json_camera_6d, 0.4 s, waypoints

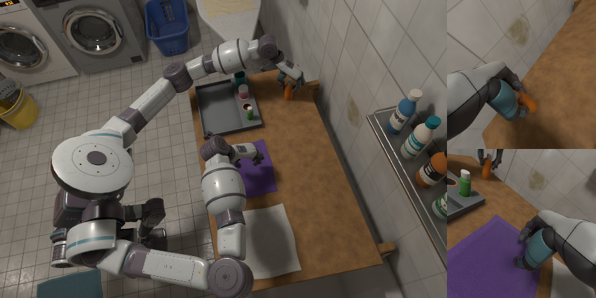R 100 57 1328, 14 49 86, 95 -32 3, 47, tips 21 24 153, 30 91 155, 6 92 155. L 325 -300 1505, 11 49 86, -94 -22 25, 31, tips 21 -28 153, 30 -81 155, 6 -79 154. Base. Camera 1268, -12 -50 -86
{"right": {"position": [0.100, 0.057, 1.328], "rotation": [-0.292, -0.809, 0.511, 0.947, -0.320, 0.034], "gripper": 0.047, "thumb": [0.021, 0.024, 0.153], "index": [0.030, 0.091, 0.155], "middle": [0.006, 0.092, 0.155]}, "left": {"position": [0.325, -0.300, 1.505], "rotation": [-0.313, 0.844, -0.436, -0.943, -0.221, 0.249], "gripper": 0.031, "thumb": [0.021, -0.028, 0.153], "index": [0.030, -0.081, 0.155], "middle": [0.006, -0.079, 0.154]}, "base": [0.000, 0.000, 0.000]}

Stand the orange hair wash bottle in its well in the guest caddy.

{"right": {"position": [0.095, 0.147, 1.317], "rotation": [-0.176, -0.839, 0.515, 0.976, -0.217, -0.020], "gripper": 0.047, "thumb": [0.021, 0.023, 0.153], "index": [0.030, 0.091, 0.155], "middle": [0.006, 0.091, 0.154]}, "left": {"position": [0.277, -0.307, 1.468], "rotation": [-0.305, 0.844, -0.441, -0.945, -0.213, 0.247], "gripper": 0.017, "thumb": [0.022, -0.039, 0.151], "index": [0.030, -0.073, 0.153], "middle": [0.006, -0.077, 0.153]}, "base": [0.000, 0.000, 0.000]}
